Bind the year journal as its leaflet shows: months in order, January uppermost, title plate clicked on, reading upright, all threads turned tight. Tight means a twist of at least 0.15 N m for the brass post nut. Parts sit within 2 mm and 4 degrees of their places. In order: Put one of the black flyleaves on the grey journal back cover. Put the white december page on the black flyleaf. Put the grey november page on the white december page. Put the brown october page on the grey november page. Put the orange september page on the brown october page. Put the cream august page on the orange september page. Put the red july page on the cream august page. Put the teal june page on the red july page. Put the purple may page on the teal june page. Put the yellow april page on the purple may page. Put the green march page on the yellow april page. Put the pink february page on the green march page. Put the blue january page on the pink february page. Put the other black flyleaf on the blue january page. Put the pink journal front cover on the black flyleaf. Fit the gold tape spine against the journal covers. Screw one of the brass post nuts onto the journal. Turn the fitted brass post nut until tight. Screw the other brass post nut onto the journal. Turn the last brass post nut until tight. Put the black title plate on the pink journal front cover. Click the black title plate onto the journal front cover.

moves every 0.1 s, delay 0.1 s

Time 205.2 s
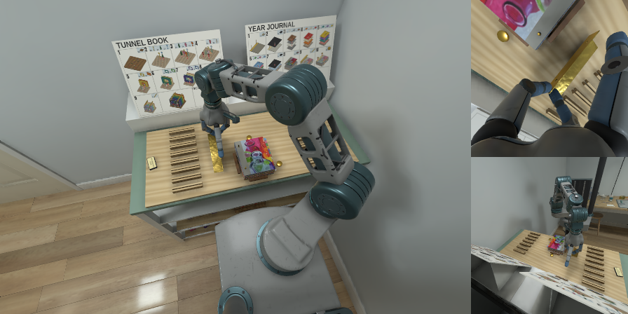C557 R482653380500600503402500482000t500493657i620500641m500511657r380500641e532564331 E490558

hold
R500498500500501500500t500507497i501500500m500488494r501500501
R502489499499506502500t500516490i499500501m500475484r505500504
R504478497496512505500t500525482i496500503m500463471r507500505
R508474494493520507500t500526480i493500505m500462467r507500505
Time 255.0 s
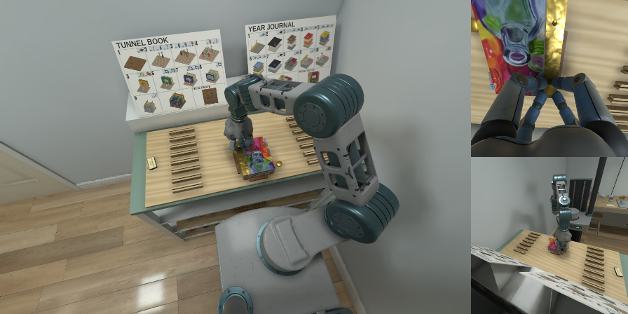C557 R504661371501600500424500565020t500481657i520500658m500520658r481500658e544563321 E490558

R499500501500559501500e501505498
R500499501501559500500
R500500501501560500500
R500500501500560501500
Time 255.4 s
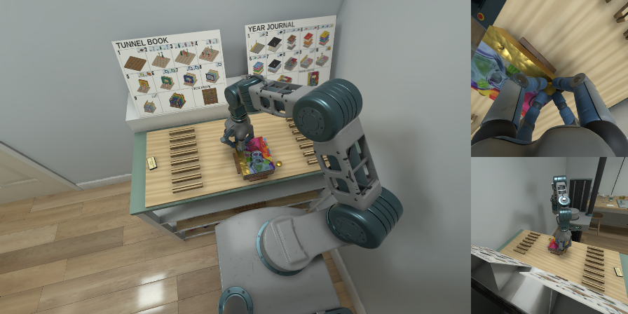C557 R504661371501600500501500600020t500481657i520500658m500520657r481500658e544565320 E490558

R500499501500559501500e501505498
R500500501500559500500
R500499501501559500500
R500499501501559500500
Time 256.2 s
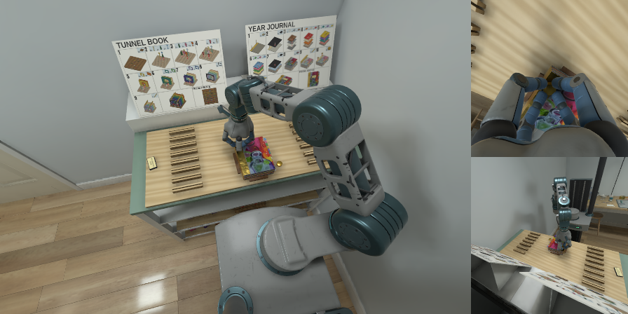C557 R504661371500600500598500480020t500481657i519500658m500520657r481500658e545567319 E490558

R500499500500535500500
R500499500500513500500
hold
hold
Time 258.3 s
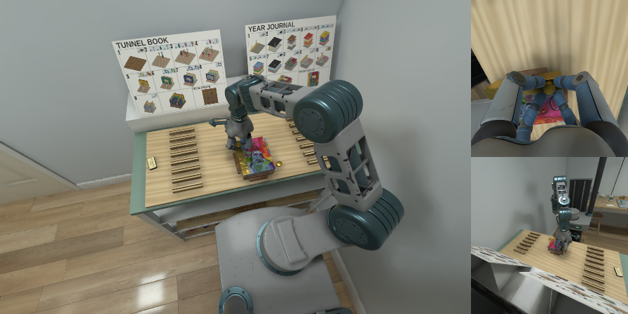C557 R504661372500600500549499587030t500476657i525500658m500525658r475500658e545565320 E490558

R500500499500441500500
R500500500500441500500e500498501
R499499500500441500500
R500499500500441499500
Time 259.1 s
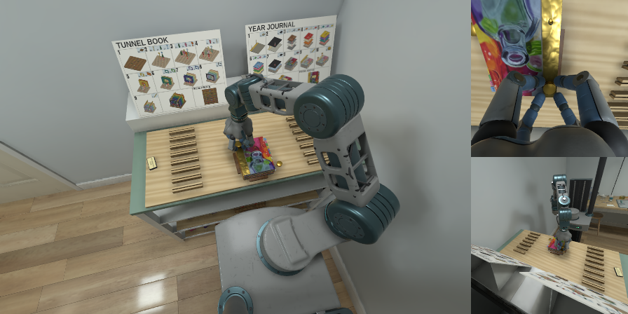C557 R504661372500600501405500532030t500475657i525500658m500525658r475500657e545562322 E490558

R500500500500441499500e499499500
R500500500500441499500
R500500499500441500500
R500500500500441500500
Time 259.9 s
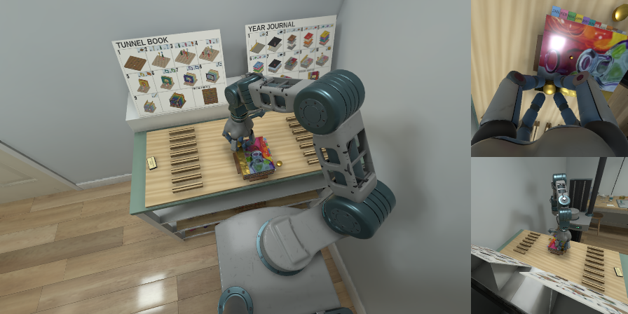C557 R504661371500600500487500401030t500475657i525500658m500525658r475500657e544561323 E490558

R500500500500445500500e500500500
R500500500500466500500
R501500500500487500500
hold
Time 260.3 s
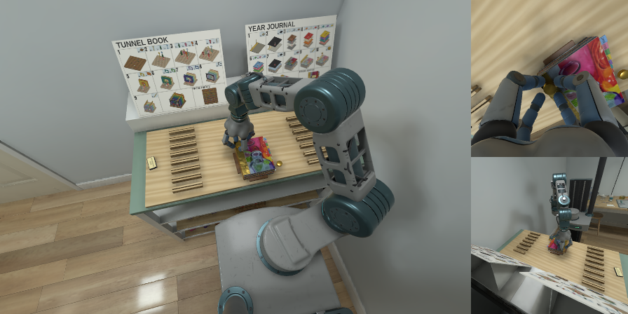C557 R504661372500600500539500408030t500475657i525500658m500525658r475500657e544560323 E490558

hold
R500500499500502500500t500505500i494500499m500494499r504500500
R500500499500506500500
R500500500500526500500i495500500m500494500r504500500
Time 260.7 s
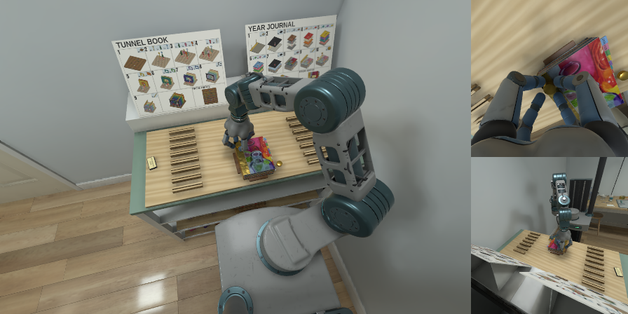C557 R504661371500600500536500407023t500479657i521500657m500521657r477500657e544560323 E490558

R500500500500547500500t500502500i498500500m500498500r504500500
R500500500500557500500t500499500i501500500m500501500r504500500e501503497
R500500500500559500500t500501500i498500500m500497499r501500500
R500500500500560500500t500504498i493500497m500492497r504500498
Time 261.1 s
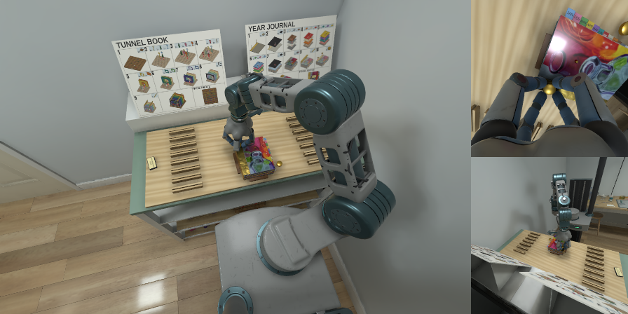C557 R504661371500600500461500408023t500479658i521500658m500521658r479500658e545561322 E490558

R500500500500560500500t500508497i489500495m500488495r509500495
R500500500500559500500t500509496i487500494m500486494r512500494e501503497
R500500500500559500500
R500500500500559501500
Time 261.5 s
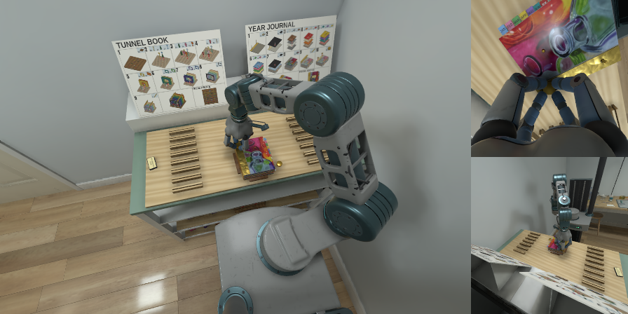C557 R504661371500600500404500472019t500481657i519500657m500519658r480500657e544562322 E490558

R500500501500559501500i489500495
R500500500500559500500e500504498
R500500500500560500500
R500500500500560500500
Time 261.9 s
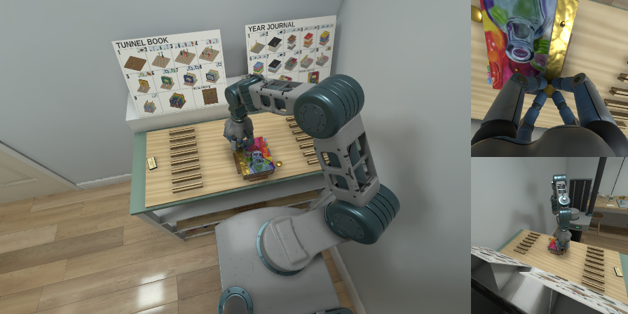C557 R504661371500600501418500557019t500481657i519500657m500519658r480500657e545563321 E490558

R500500500499559500500
R501500500500559501500e501504498
R501500500500559501500
R501500500500559500500
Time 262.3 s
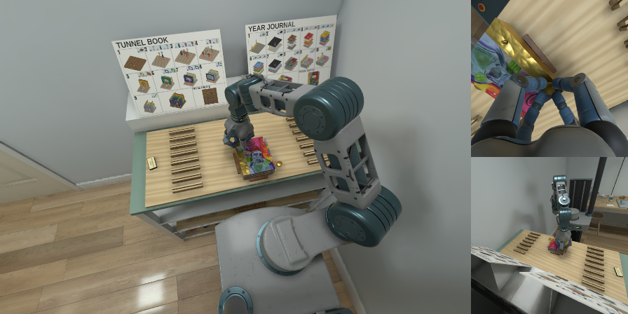C557 R504661371500600500491500600019t500481657i519500657m500519658r480500657e545564321 E490558

R500500500500559500500e500503497
R500500500500560500500
R500500500500560501500
R500501500500559500500
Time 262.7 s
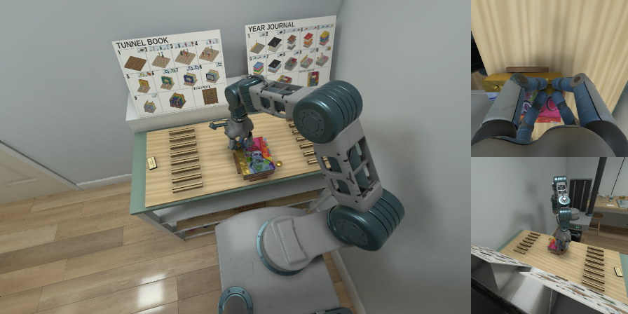C557 R504661371500600500571500570019t500481657i519500657m500519658r481500657e545565320 E490558

R500500500500559500500e500505497
R500501500500559500500
R500501500500559500500
R500501500500560500500t500506497i490500496r509500496
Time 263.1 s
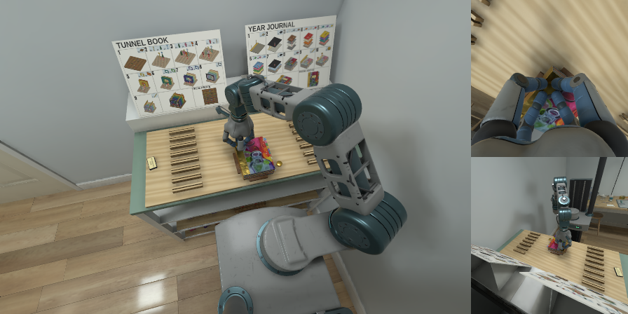C557 R504660372500600500599500490017t500482656i517500656m500518657r482500656e545566320 E490558

R500502499500556500500t500502499i496500498m500492496r503500499e500504497
R499504499500535500500t500501500i499500499r501500500
Ri498500499m500497498r502500499
R499504500i496500498m500496498r503500498
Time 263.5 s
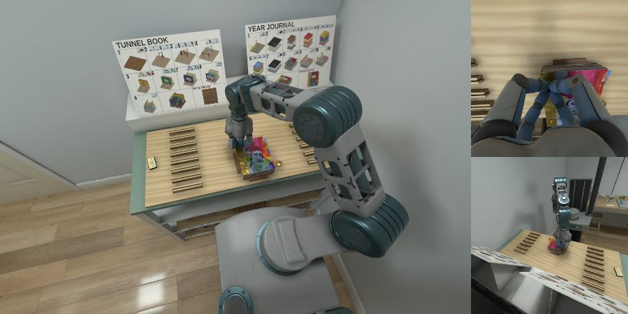C557 R504660372500600500580500440007t500486655i513500654m500512654r486500654e545567319 E490558

Rt500502499i495500498m500494497r504500498
hold
Rt500499500i499500499m500498499r501500499
R499503500500494500500t500493502i507500502m500506502r494500502
R499503500500474500500t500489503i512500503m500512503r489500503
R500502500500453500500t500489503i513500504m500513503r488500504
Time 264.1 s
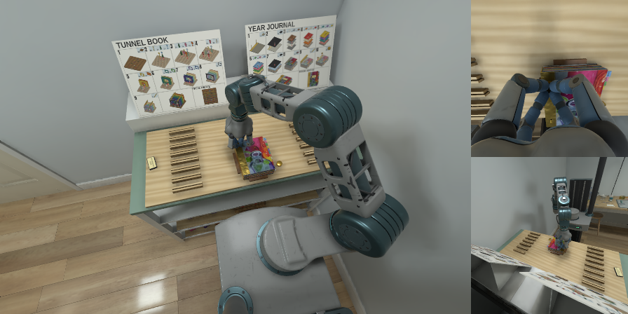C557 R504660371500600500588500453015t500481656i517500655m500515655r483500655e545566319 E490558

R500502500500442500500i511500503m500513503r491500503e500499501
R500501500500440500500m500508502r496500501
R500500499500441500500i501500500m500502500r499500500
R500499500500442500500m500499500
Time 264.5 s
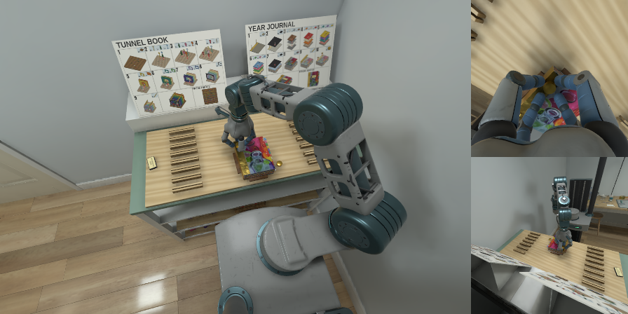C557 R504660371500600500593500537033t500474657i527500658m500527658r474500657e545565319 E490558

R500499501500442500500e500499501
R500500500500442500500
R500500500500442500500
R500500500500441500500
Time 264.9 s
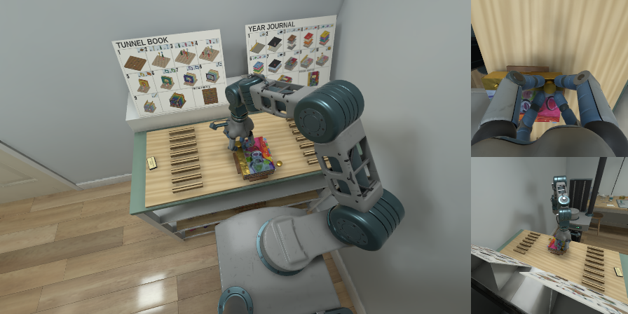C557 R504660371500600500532500595032t500474657i526500657m500525657r475500657e545564320 E490558

R500500500500441500500t500501500e499500502
R500500500500442500500
R500500500500442500500
R500500501500442500500
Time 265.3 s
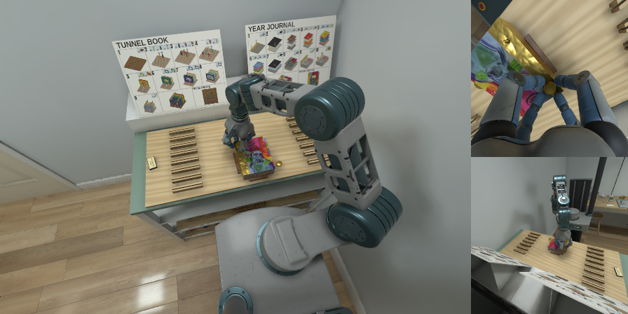C557 R504660371499600500448500585031t500475657i526500657m500525657r475500657e545563321 E490558

R500500500500442499500e499499500
R500499499501442499500
R499500499500441500500
R500500501500441500500
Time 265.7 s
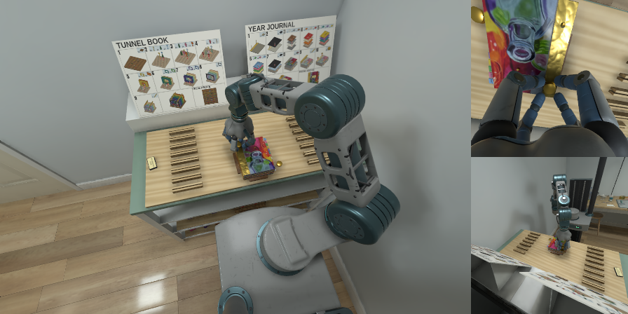C557 R504660371500600500401500515031t500475657i526500657m500525657r475500657e545562322 E490558

R500500501500442500500e500501500
R500500499500442500500
R500500499500442500500
R500500501501446500500
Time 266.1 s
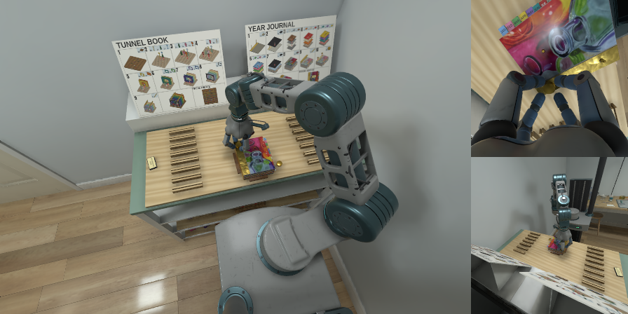C557 R504660371500600500424499435031t500475657i526500657m500525657r475500657e545561322 E490558

R500500500501466500500
R500499499500487500500
R500500500
hold
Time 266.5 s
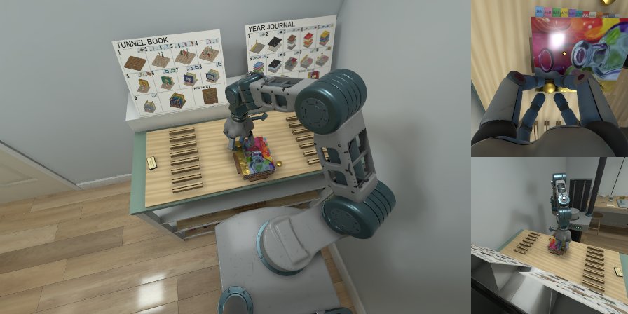C557 R504660371500600500448500414031t500475657i526500657m500525657r475500657e545561322 E490558

hold
hold
R500500500501501499500t500505500i495500500m500495500r504500500
R500500501501502499500
R500500500500503500500t500505500i495500500m500495500r504500500
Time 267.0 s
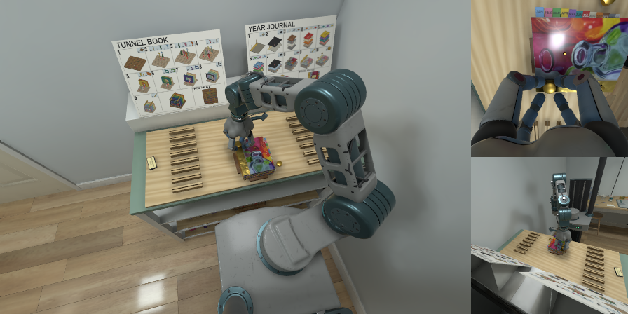C557 R504660371500600500447501415027t500478657i524500657m500524657r476500657e544561322 E490558

R500500500500503500500t500505500i495500500m500495500r504500500
R500500500500503500500t500505500i495500500m500495500r504500500
R500500500500504500500t500499500i495500500m500499500r504500500
Rt500499499i500500499m500500499r505500500
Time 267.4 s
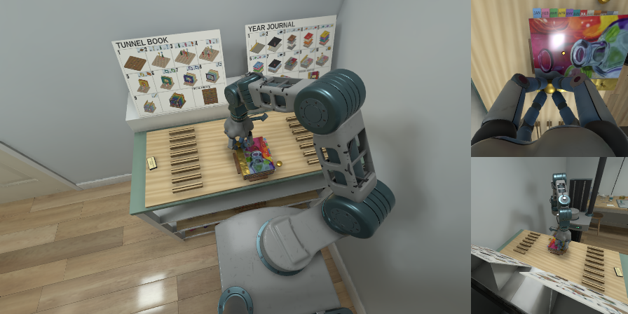C557 R504660372500600500443501418019t500482658i520500658m500520658r480500657e545561322 E490558

R500501500t500505498i495500497m500494497r503500498
Rt500508497i490500495m500489495r507500496
Ri490500496r507500496
R500501500500502500500
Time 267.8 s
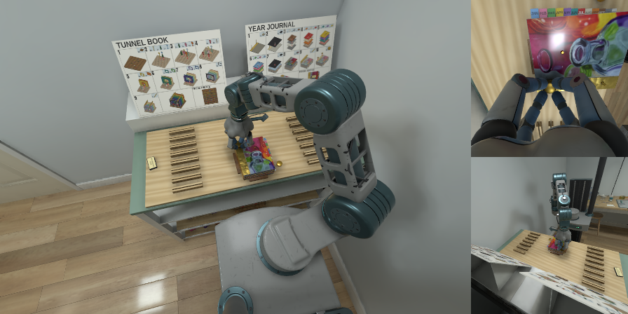C557 R504660372500600500442501419016t500484657i517500657m500518657r483500656e545560322 E490558

R500505500500513500500
R500507500500524500500t500503499i496500498m500495498r503500499
R500508500500529500500t500504499i495500498m500494498r504500499
R500509500500531500500t500504498i494500497m500493497r505500497
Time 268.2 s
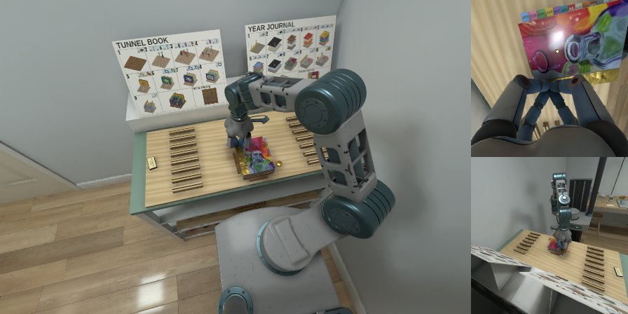C557 R504660372500600501425501434007t500487655i513500655m500513655r487500655e544560322 E490558

R500509500500531500500t500505498i492500497m500492497r506500497
R500509501499531500500t500506497i491500495m500491495r507500496
R500509501499531500500i490500495m500490495r508500495
R500509501500531500500t500507497i489500494m500488494r510500495
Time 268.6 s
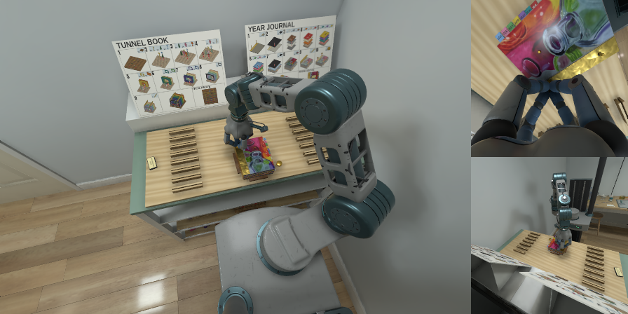C557 R504660372500600501403500474006t500488655i513500655m500513655r487500654e544560323 E490558

R500509500500531500500
R500509501500531500500t500508496i487500493m500486493r512500494
R500509501499531500500i486500492m500485492r513500493
R500509501499531500500
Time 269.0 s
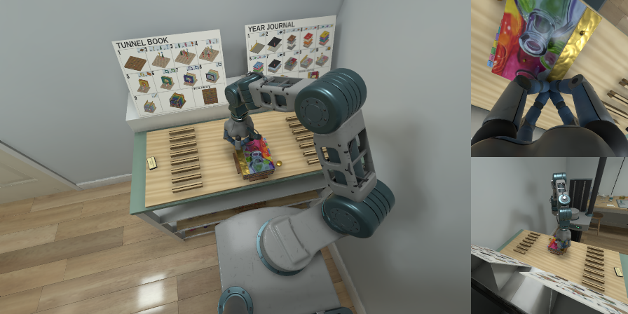C557 R504660372500600501402500519006t500488655i513500655m500513655r487500655e544560323 E490558

R500509501500531500500
R500509501500531500500
R500509501500531500500
R500509501500531500500
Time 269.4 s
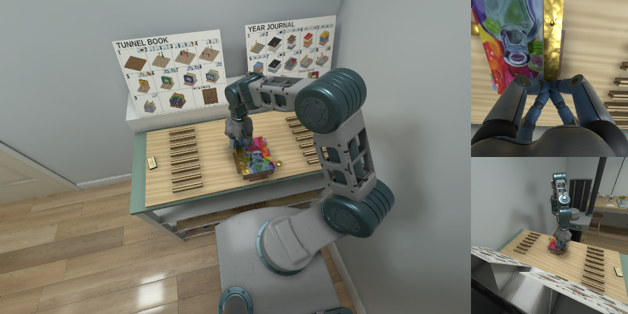C557 R504660372500600501420500560006t500488655i513500655m500513655r487500655e544560323 E490558

R500509501500531500500
R500509501499531500500
R500509501499532500500
R500509501500532500500
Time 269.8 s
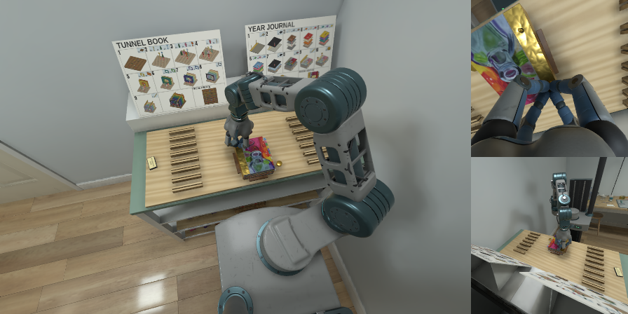C557 R504660372500600500454500589006t500488655i513500655m500513655r487500655e544560323 E490558

R500509501500531500500
R500509501500531500500
R500509501500531500500
R500509501500531500500
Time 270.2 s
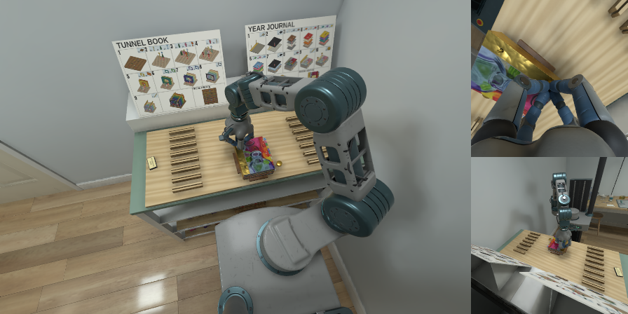C557 R504660372500600501498499600006t500488655i513500655m500513655r487500655e544560323 E490558

R500509501500532500500
R500509501500530500500
R500509501500523500500
R500509501500516500500
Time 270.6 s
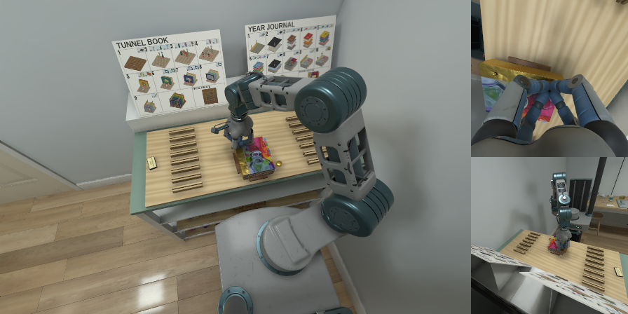C557 R504660372500600501539499592006t500488655i513500655m500513655r487500655e544560323 E490558

R500509501500512500500
R500509501500511499500
R500509501500511499500
R500501501500500500500
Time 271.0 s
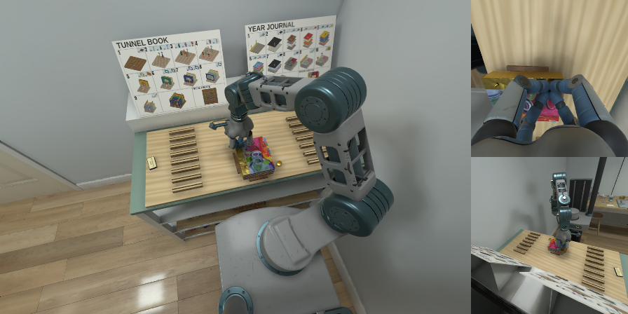C557 R504660372501600501554499584006t500488655i513500655m500513655r487500655e544560323 E490558

hold
hold
hold
hold
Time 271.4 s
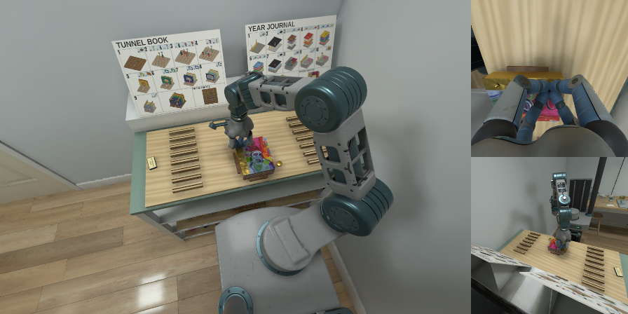C557 R504660371500600501553499585006t500488655i513500655m500513655r487500655e544560323 E490558

hold
R499503501500502500500
R499506501500506500500
R500507501500508500500
R500508501500508500500
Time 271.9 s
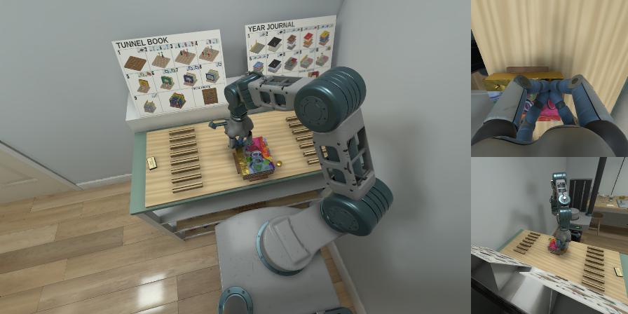C557 R504660372500600501557499582006t500488655i513500655m500513655r487500655e544560323 E490558

R500509501500506500500
hold
hold
R500505501i487500493m500486493r512500493
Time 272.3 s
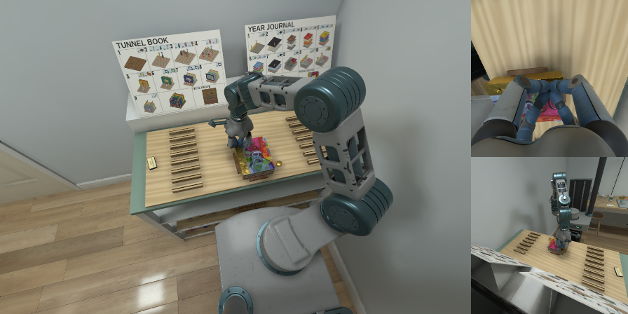C557 R504660372500600501562499579006t500488655i512500655m500513655r487500655e544560323 E490558

R500500501t500502498i494500496m500494496r505500496
R500491501t500493501i505500501m500505501r495500501
R500483501t500488502i512500502m500511502r489500502
R500485500i513500503m500512503r488500503
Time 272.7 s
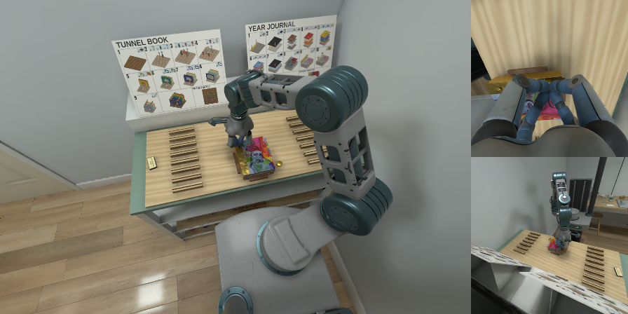C557 R504656372500600501562499578014t500482656i516500655m500516655r484500655e545558322 E490558

hold
Ri504500501r496500501
hold
hold
hold
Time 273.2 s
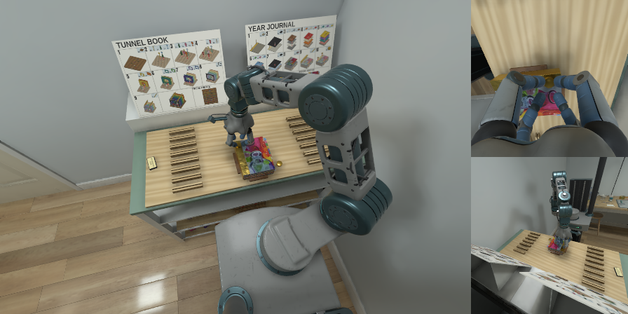C557 R504655372500600501562499578029t500476657i524500657m500524657r476500657e546558321 E490558

R499501500
hold
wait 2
R511493495502498503500t500504500i496500500m500496500r504500500
R524488490505495507500
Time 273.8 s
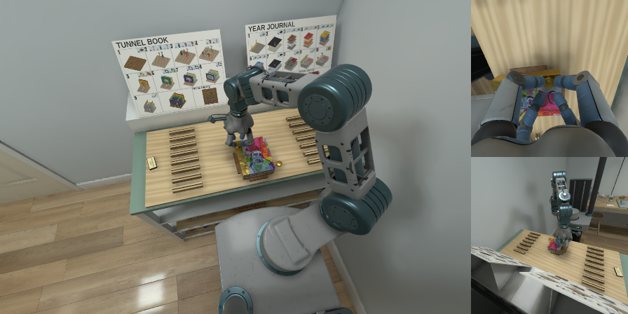C557 R504655371500600501562499578029t500476657i524500657m500524657r476500657e547557319 E490558

R538492488506494510500t500504500i496500500m500495500
R544502490506493510500t500504500i496500500m500495500r504500500
R547509492506493511500t500504500i496500500m500495500r504500500
R548511492506493511500t500504500i496500500m500495500r504500500
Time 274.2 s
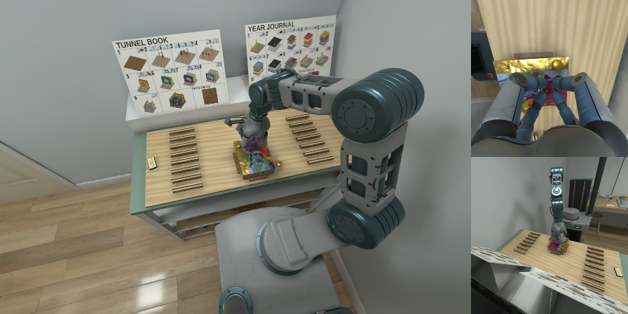C557 R520653367486599510554500584019t500481657i520500657m500519657r480500657e562551306 E490558

R548511492506493512500t500504500i495500500m500495500r504500500
R546512492506492513500t500504500i496500500m500495500r504500500e529504484
R540515492506492512500t500504500i495500500m500495500r504500500
R531519492505494511500t500505500i495500500m500495500r504500500
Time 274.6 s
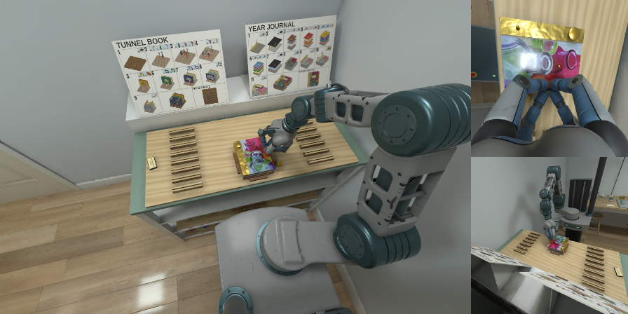C557 R539658364467593516545500589008t500486657i515500657m500513657r485500657e574552300 E490558

R518522496503495508500t500505500i495500500m500495500r504500500
R510523499502497505500t500505500i495500500m500495500r505500500
R504520500t500505500i494500500m500495500r505500500
R501517500t500505499i493500499m500495499r506500499
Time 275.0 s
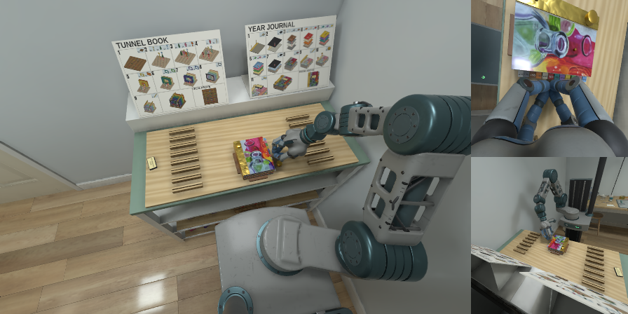C557 R546667362457588518539500592002t500489658i512500659m500510659r487500658e579557304 E490558

R500514500500500500500t500503499i495500498m500496498
R500510499t500507497i490500495m500490495r509500496
R500505499
hold
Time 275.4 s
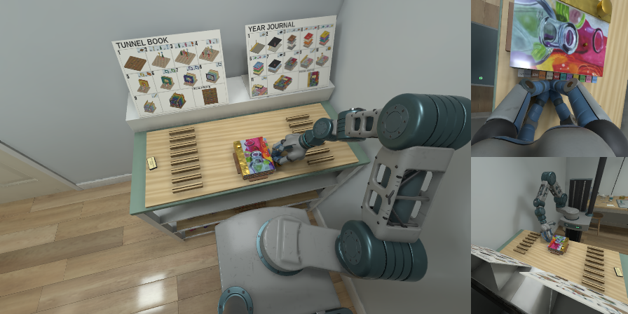C557 R546673362456588518539500592001t500490659i512500659m500510659r488500659e580559307 E490558

hold
hold
Rt500506497i491500496m500491496r508500496
R501500495
R503500490
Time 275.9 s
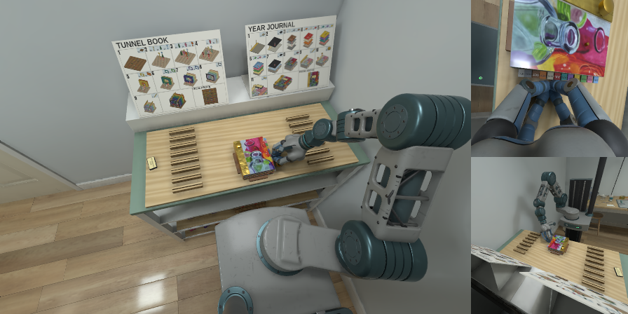C557 R546673361457588518539500592000t500490659i512500660m500510659r488500659e580559306 E490558

R506500487t500505497i492500495m500492495r507500496
R507500485
R507500484t500507496i490500494m500490494r509500495
R507500485i489500494m500489494r510500495
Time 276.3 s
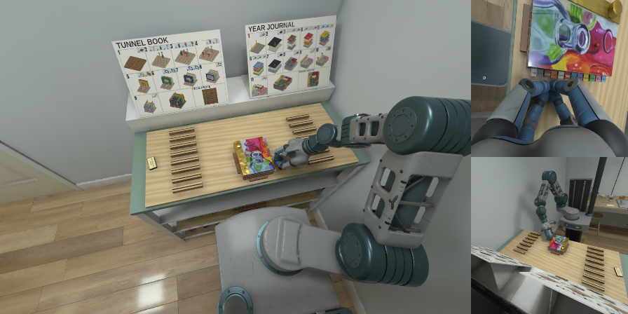C557 R549673355457588518539500592000t500491659i512500659m500510659r488500659e581557302 E490558

R506500487i490500496m500491496r509500496
R505500489
R502498494t500507497m500490496
R500496499m500490495
